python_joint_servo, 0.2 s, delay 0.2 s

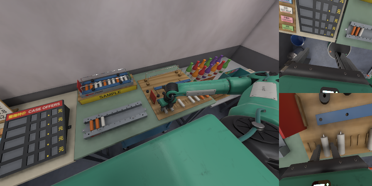R joints 64 74 -93 129 -114 73 59, 386 -337 865, 0 0 -100, -1 -100 0, 34. L joints 19 104 -1 132 112 -94 41, 352 413 1173, 0 0 -100, 0 -100 0, 110. Torso joints 689. Base. Head -22 50. Camera 125 -29 1475, 60 -24 -77, -37 -93 0
right.servo_j([1.110, 1.289, -1.624, 2.247, -1.996, 1.274, 1.036])
right.gripper.move(0.034)
left.servo_j([0.331, 1.813, -0.015, 2.306, 1.959, -1.648, 0.710])
left.gripper.move(0.110)
torso.move(0.689)
base.move(0.000, 0.000, 0.000)
head.move(-0.384, 0.871)

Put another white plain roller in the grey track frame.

right.gripper.move(0.012)
head.move(-0.383, 0.871)
